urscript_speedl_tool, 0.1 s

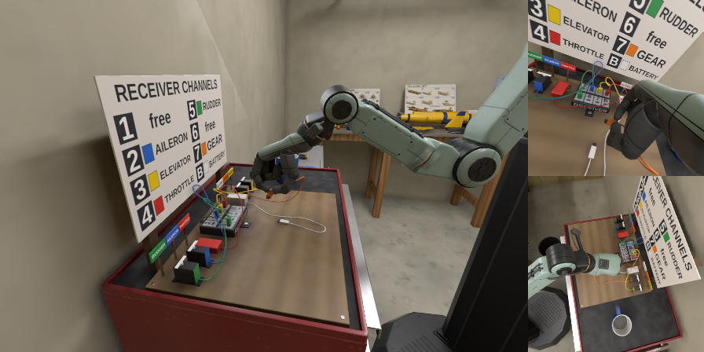R 12 277 554, -14 98 -15, -86 -5 50, 0, tips 22 42 129, 25 67 131, 8 53 78, -13 51 69. Camera 345, -1 38 92, 100 2 0

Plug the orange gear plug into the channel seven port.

speedl(in_tool([0.024, 0.036, -0.008, -0.07, -0.21, -1.29]), a=5)
rq_move(254)
set_thumb([0.000, 0.000, 0.000])
set_index([0.000, 0.000, 0.000])
set_middle([0.000, 0.003, -0.010])
set_ring([0.000, 0.000, 0.000])
